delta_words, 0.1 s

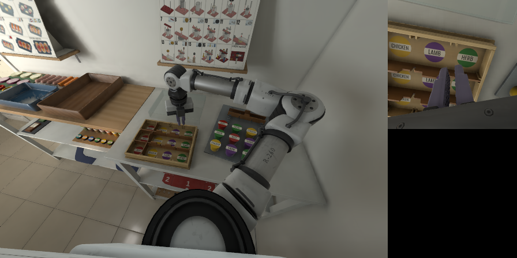R -60 443 427, 0 100 0, 98 0 21, 10. Base. Camera 533, 0 76 65, 100 0 0

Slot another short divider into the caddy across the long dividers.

R right 55 away 16 ccw 8 open 1
